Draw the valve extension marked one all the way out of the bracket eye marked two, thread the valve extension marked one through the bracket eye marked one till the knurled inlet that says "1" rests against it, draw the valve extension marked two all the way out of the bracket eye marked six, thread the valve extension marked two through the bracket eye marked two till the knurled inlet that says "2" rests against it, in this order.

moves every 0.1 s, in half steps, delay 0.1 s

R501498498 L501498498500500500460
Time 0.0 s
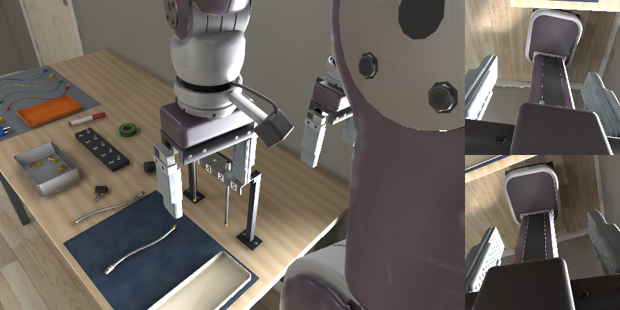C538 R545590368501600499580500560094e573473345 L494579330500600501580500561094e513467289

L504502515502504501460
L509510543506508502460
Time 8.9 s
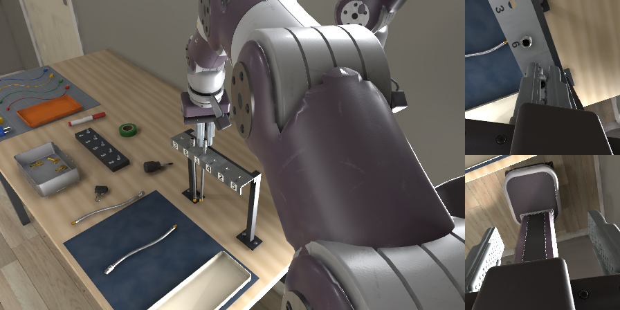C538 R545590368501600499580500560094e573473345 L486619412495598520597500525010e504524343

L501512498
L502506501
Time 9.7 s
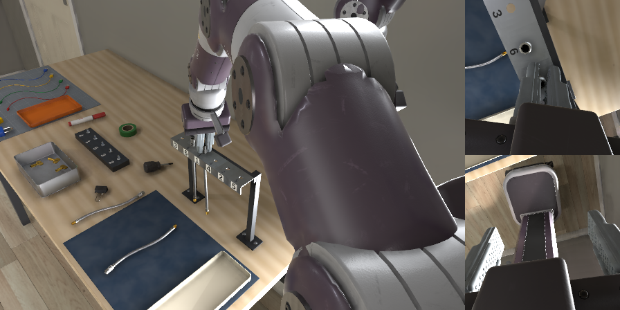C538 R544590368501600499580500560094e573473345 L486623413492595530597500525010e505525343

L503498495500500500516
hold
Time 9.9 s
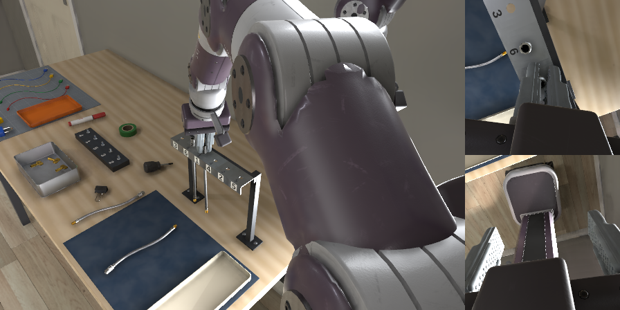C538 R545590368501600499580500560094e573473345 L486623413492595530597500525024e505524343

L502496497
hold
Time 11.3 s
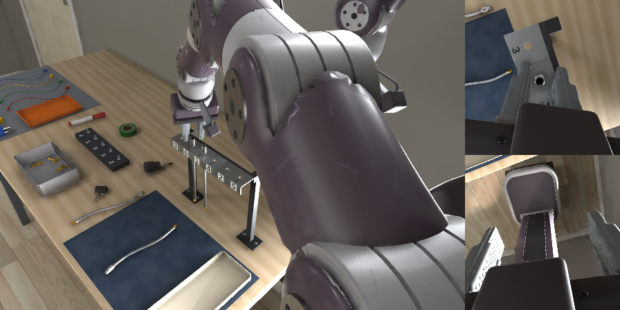C538 R545590368501600499580500560094e573473345 L479621420489593536596500528026e502529343

L502510497
L499502497
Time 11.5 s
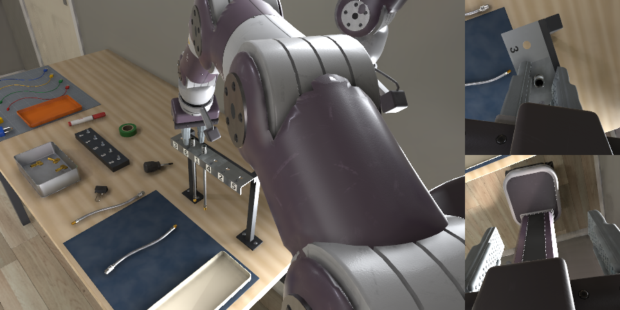C538 R545590368501600499580500560094e573473345 L479622420489593536596500528026e502530343

hold
hold
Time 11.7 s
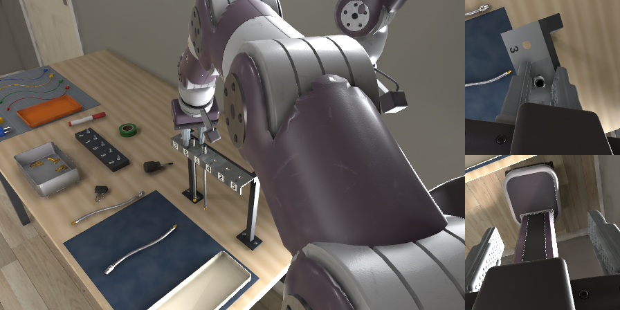C538 R545590368501600499580500560094e573473345 L479623420489593536596500528026e502530343

L499498497500500500474
hold
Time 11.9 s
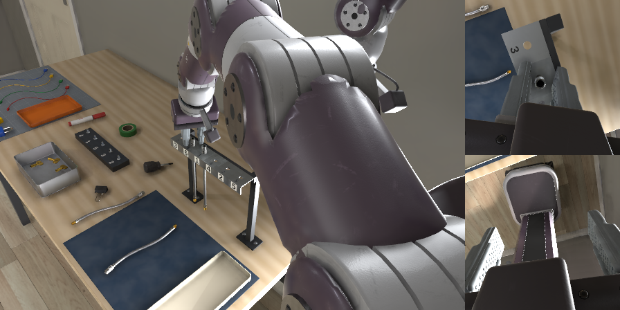C538 R545590368501600499580500560094e573473345 L479623420489593536596500528011e502530343

L499498497
hold
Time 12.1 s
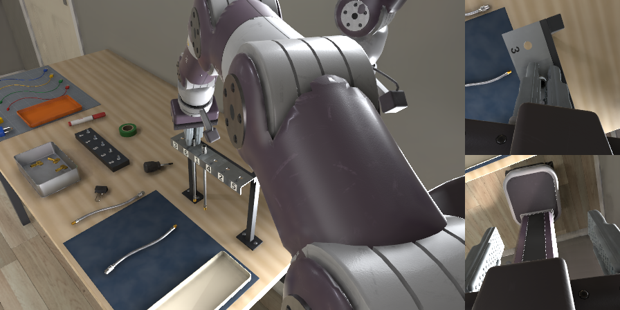C538 R545590368501600499580500560094e573473345 L479622420489593536596500528010e502530343

hold
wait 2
L502470497
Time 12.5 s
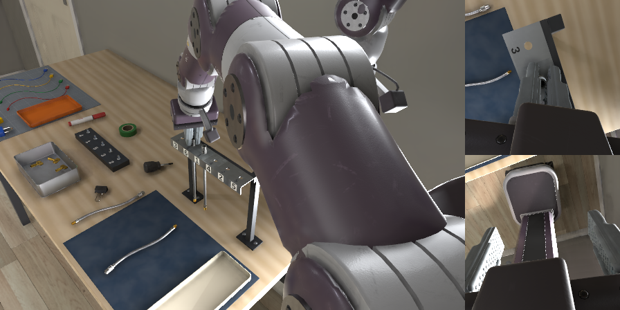C538 R545590368501600499580500560094e573473345 L479622420489593536596500528010e502530343

L502438497
L502412497
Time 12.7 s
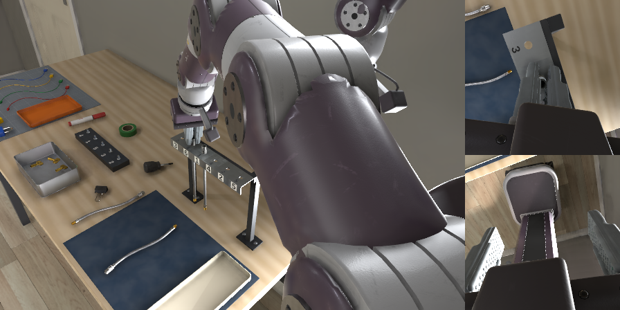C538 R545590368501600499580500560094e573473345 L479618420489593536596500528010e502525342

L502396497
L499390497
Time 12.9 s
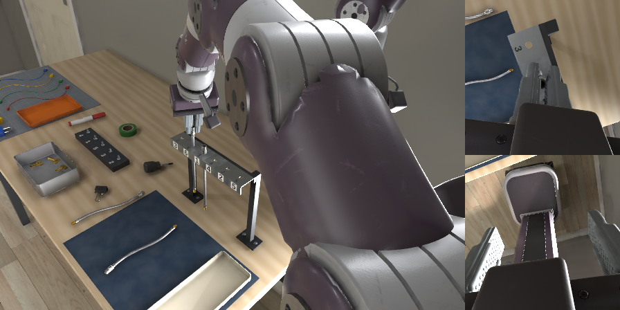C538 R545590368501600499580500560094e573473345 L479608420489592536596500528010e503517340

L499390497
L499390497
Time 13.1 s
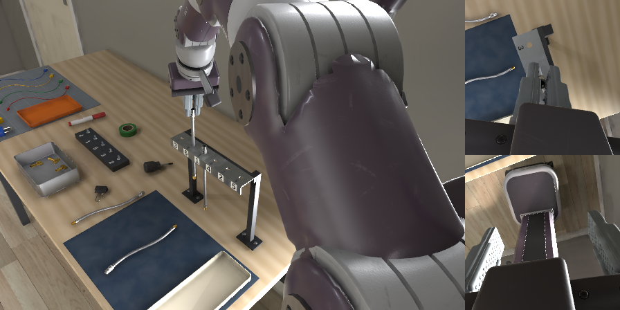C538 R545590368501600499580500560094e573473345 L479596420489593536596500528010e503511338

L501392498
L501404498
